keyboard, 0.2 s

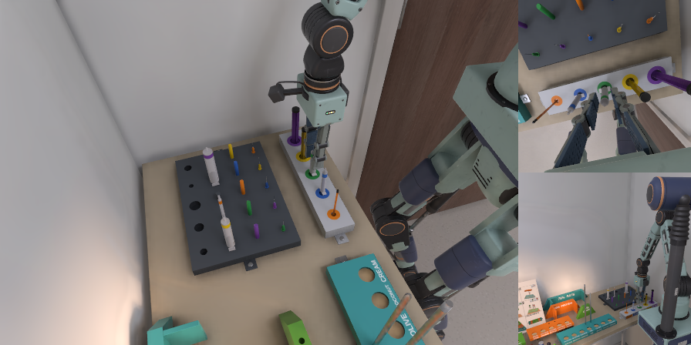R 88 538 525, -1 100 0, -27 0 96, 27. Base. Camera 608, -5 75 66, 100 6 0

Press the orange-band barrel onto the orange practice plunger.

> a1 r33
